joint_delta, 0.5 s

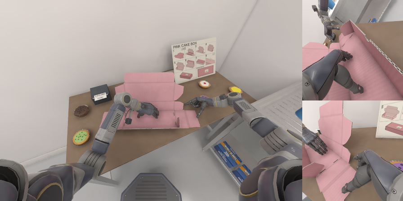R joints 53 63 -91 40 133 -73 -43, 529 -268 31, -35 65 -68, 87 48 0, 70, tips 15 -12 123, 15 102 125, 6 43 74, -10 40 66, -21 39 60. L joints 10 27 -29 82 45 -82 -70, 485 20 14, 19 -2 -98, -1 100 -2, 96, tips 15 13 122, 21 -103 125, 4 -106 125, -13 -106 122, -28 -104 103. Torso joints 573. Base. Head 0 50. Camera 107 -1 630, 64 0 -77, 0 -100 0

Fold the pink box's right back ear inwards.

R579504459679456592502501t500501500i501504498m500500500r500500500l500500500 L497497496484492507496491t501494501i500512503m500498500r500500500l500499500 T499 E501500
